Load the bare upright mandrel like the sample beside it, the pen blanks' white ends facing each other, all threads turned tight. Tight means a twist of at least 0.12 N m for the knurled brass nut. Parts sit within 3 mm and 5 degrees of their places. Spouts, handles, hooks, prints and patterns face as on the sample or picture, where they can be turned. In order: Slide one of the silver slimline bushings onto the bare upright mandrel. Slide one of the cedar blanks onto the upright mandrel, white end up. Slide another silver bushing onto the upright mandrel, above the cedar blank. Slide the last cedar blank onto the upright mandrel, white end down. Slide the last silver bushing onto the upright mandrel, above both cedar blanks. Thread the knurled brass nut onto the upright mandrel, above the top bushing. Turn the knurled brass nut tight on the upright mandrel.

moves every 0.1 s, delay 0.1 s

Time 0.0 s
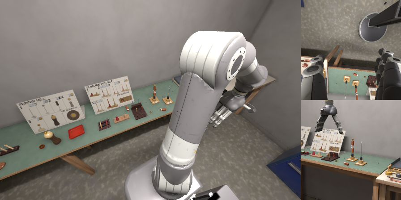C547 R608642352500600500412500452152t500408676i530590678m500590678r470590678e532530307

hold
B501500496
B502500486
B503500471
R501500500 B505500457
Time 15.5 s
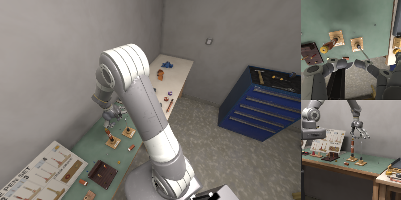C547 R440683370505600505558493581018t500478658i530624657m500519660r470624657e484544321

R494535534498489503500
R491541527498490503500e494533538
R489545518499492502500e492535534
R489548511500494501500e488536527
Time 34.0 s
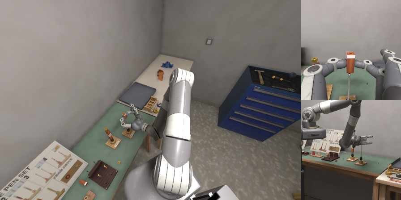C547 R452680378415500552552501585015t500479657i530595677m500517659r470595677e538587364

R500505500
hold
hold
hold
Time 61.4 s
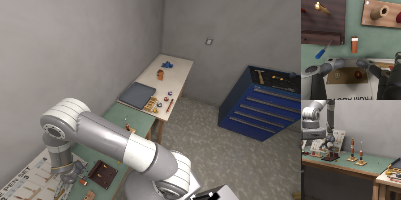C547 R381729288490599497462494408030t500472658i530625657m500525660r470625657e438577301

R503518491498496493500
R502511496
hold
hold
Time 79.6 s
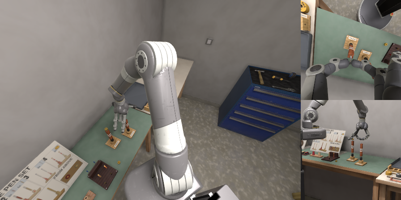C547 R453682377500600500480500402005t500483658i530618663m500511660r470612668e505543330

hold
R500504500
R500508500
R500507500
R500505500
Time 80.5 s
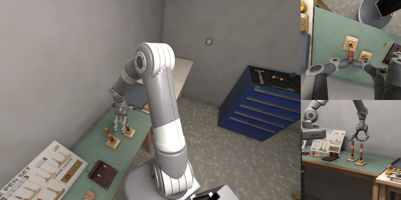C547 R453686377500600500480500402005t500483658i530618663m500511660r470612668e503545332

R500507500
R500508500
R500507500
R500505500
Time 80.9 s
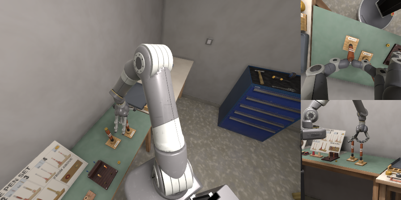C547 R453689377500600500480500402005t500483658i530618663m500511660r470612668e502547334

R500503499
hold
R500500500
hold
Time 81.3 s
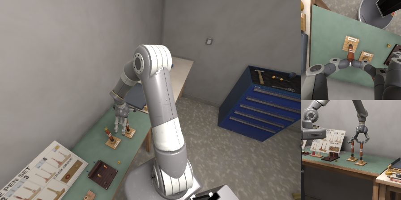C547 R453691377500600500480500402005t500483658i530618663m500512660r470612668e502547334

Rr500505496
R500499500t500501500m500499500r500502499
R500497500t500499500m500501500r500501500
R500494500t500498500m500502500
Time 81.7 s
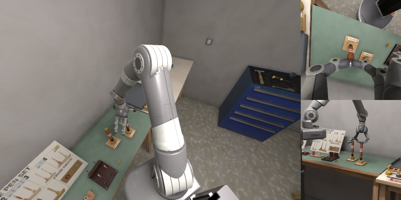C547 R453690377500600500480500402005t500483658i530618663m500512660r470612667e502547334

R500492499t500496500m500504500
R499489497501497500500t500495500m500505500
R498486494502494499500t500488501i500503497m500513500r500506495
R496490486504489499500t500491500i500505496r500507495
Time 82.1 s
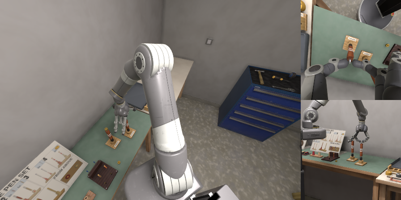C547 R452686376500600501483501402013t500479658i530618663m500516660r470611668e503544331

R493496479505486500500i500505495r500506496
R493504472504484500500i500505496r500505496
R493511467503483500500t500499500i500505496r500506495
R494519463502484500500r500505496
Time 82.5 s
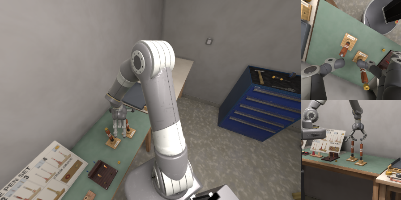C547 R449686366500600507505507400031t500472657i530620661m500526660r470617664e500540325

R495524461501486500500
R495528460499487500500i500502498r500505495
R495531461499488500500
R495533462498489500500
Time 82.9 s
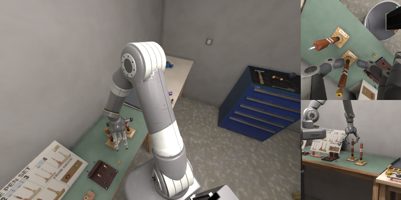C547 R447697349498600508526508404032t500471658i530624657m500526660r470622659e491543324

R495534463498490499500
R495536464498490499500
R494536465498491499500
R495536466498491499500
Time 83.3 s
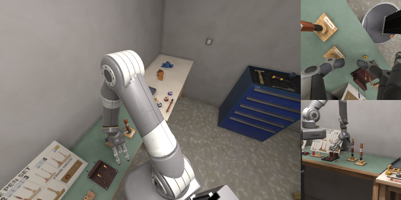C547 R444713332498600505541505409032t500471658i530625657m500526660r470624657e473551322

R495537467498491499500
R494537471498493499500
R494534475498494499500
R495527482499495500500
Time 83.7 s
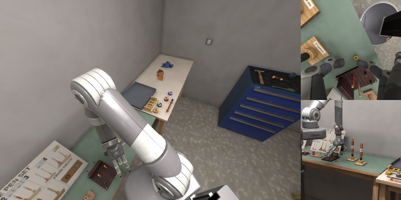C547 R442729319500600501552501414032t500471658i530625657m500526660r470624657e452564312

R497520489499497500500
R499510495
R500503499
hold
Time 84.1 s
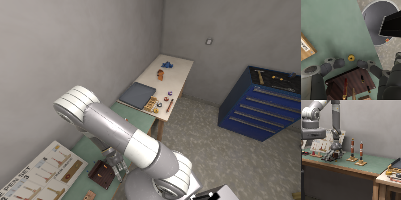C547 R441737314500600500555500416032t500471658i530625657m500526660r470624657e445569307

hold
R502505499m500499500
R503511499t500502499i500497503m500497499r500497503
R502512500t500501500i500499500m500499500r500501500
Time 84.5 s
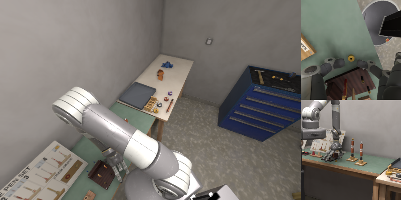C547 R441738314500600500555500416031t500471658i530625657m500526660r470624657e443571305

R501510500t500502499i500497502m500498499r500498502
R500507500i500497502r500495504
R500505500t500501500i500503497m500500501r500501499
R500502500i500507494
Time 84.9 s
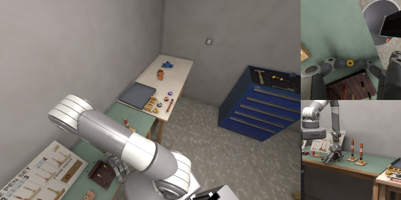C547 R441742314500600500555500416028t500473657i530617664m500524659r470621660e440575304

Rt500500501m500501501
hold
hold
Rt500505500m500495500
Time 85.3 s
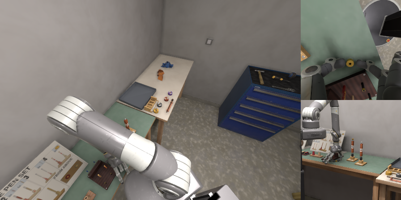C547 R442743314500600500555500416028t500473658i530624657m500524660r470625657e440575304

hold
Rt500505500
Rt500504500m500495500
Rm500495500
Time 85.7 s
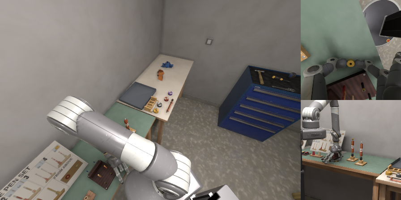C547 R442743314500600500555500416018t500478658i530625657m500519660r470625657e440575304

Rt500499499m500498499
Rt500500498i500498502m500496497r500495504
Rt500501498i500492506m500495497r500493506
R500497502500501500500i500490508m500496498r500493506
R501490505500502501500t500504499m500495499r500492506
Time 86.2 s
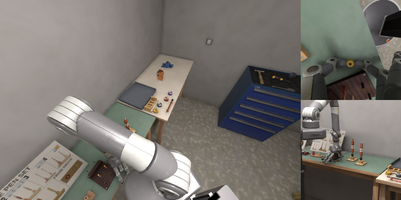C547 R442742314500600500554500416017t500477657i530618663m500518659r470619662e440575304

R501481512499506502500i500492506r500492506
R501474520499510503500i500492505r500492506
R501471525499512504500t500504499i500492505m500494498r500492505
R501471524499512504500i500492505m500494497r500492505
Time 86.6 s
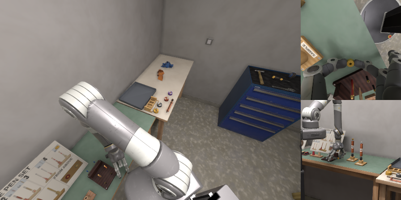C547 R442732322495600499543501410017t500478657i530608669m500518660r470610668e452564315

R500471522499511503500i500492505r500492505
R499471522499510503500i500492505r500492505
R499470524499509503500i500493504r500492504
R500469524500509502500
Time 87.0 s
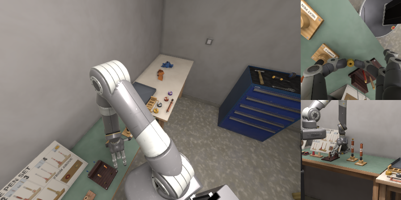C547 R441719332491600500528502404016t500478657i530600674m500518660r470601674e475555329

R500466526500509502500
R500464527500509502500r500496501
R502463531500509501500
R504462533500510500500
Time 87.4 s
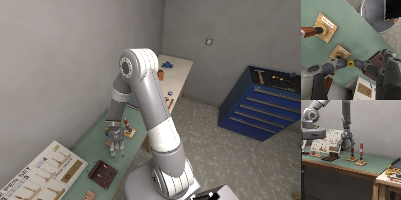C547 R442703344489599502514504401016t500478657i530598675m500518660r470595676e496547333

R505462536500511499500
R507464537499511498500
R510468540498512497500
R513474541498513495500
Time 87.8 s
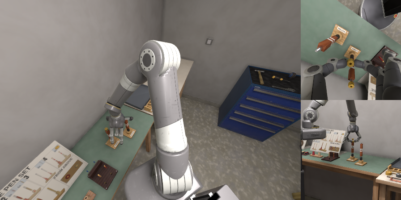C547 R445686361492600503497502400016t500478657i530598675m500518660r470594676e510543331

R514482537498512495500
R513490531498510495500
R511497523499507496500
R508503515500504497500
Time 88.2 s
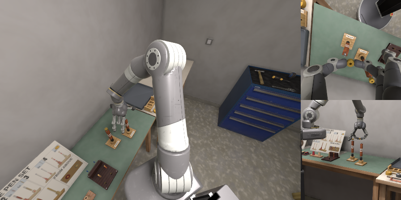C547 R452681375499600500481500402016t500478657i530598675m500518660r470594676e512544333

R504504507500496499500
R501501503500484500500
R501500501500471500500
R501500500501461500500
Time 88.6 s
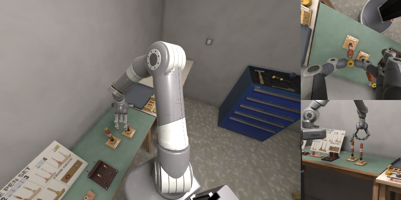C547 R453682377500600500505500400016t500478657i530598675m500518660r470594676e513546336

R501500500501463500500
R501500499500471500500
R500500500500483500500
hold
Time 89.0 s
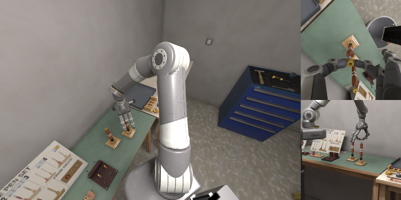C547 R453682377500600500547500412016t500478657i530598675m500518660r470594676e517548338

hold
hold
R500504500500500500500m500492496r500501500
R500507500t500505498m500491495
R499507501
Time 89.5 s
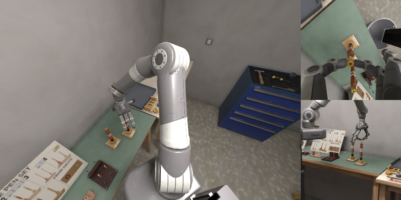C547 R453683377500600500548500412016t500478657i530598675m500518660r470595676e516549339

R499505500
R500504499m500491496
R501504499
R501505500
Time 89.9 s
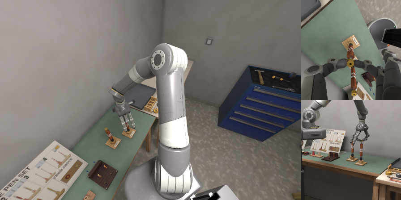C547 R453686377500600500548500412016t500478657i530598675m500517660r470595676e516550340

R500505501500501500500
R500503500500507500500
R500501500500517500500
R500500500500533500500
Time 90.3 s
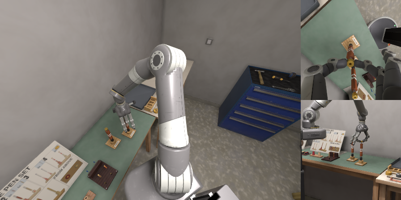C547 R453687377500600500541500409016t500478658i530598675m500517660r470595676e514550340

R500500500500547500500
R500500500500552500500
R500500500500553500500
R500500500500553500500
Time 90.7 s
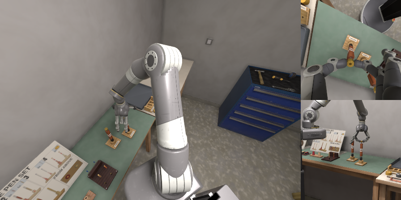C547 R452687377500600500472500404016t500478657i530598675m500517660r470595676e508547337

R500500500500553500500
R500500500500553500500
R501500500500553500500
R501500500500554500500
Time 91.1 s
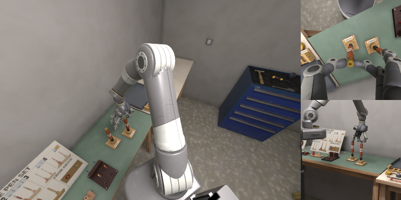C547 R452687377500600500411500455016t500478657i530598675m500517660r470595676e502545332

R501500500500554500500
R501500501500553500500
R501500501500552500500
R501500500500553500500
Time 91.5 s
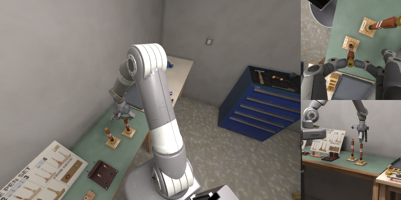C547 R452688377500600500407500536015t500478657i530598675m500517660r470595676e495544328

R501500500500553500500
R501500500500553500500
R501500499500553500500
R501500499500553500500
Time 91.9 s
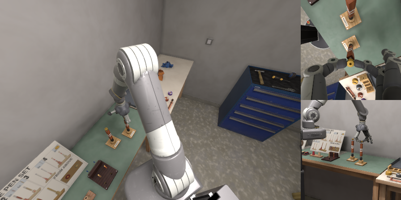C547 R453688377500600500462500593015t500478657i530598675m500517660r470595676e489544324

R501500499500552500500
R501500499500552500500
R500500499500553500500
R500500499500553500500
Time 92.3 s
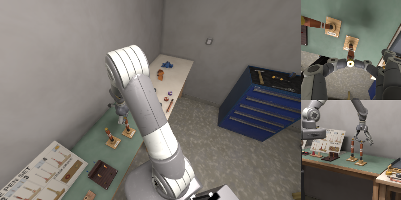C547 R453688377500600500542500591015t500478657i530598675m500517660r470595676e482544320

R500500499500553500500
R500500499500553500500
R500500499501553500500
R500500499501553499500
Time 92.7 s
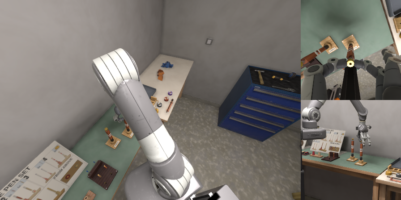C547 R453688377499600500595501531015t500478657i530598675m500517660r470595676e475545315

R500500499500553500500
R500500500500553500500
R500500500500553500500
R500500500500552500500
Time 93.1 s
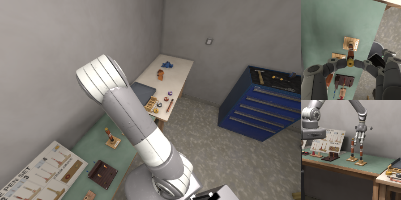C547 R453688377500600500588500452015t500478658i530598675m500517660r470595676e467548309

R500500500500550500500e483508489
R500500500500541499500
R500500500500530499500
R500500500501516500500
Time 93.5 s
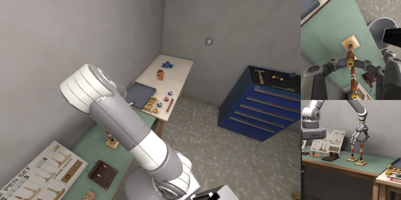C547 R453688377500600500537500407015t500478658i530598675m500517660r470595676e460551305

hold
R500500500500500500500
R500500500
Rt500504498m500493497
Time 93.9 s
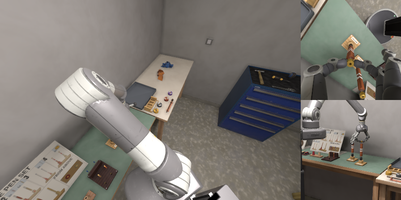C547 R453688377500600500528500404015t500478658i530598675m500517660r470595676e459551304

R501500500500498500500t500501499m500498499
R501500500500496500500t500499500m500501500
R501497499500492500500t500498500m500502500
R501494499500488500500t500497500m500503500
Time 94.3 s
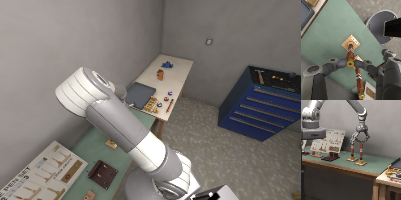C547 R453688377500600500532500405018t500477658i530598675m500518660r470595676e460551304

R501489500500484500500t500497500m500503500
R500486500500479500500
R500491501500467500500t500499500i500510494m500503500r500511494
R501497501500454500500i500516491r500517491
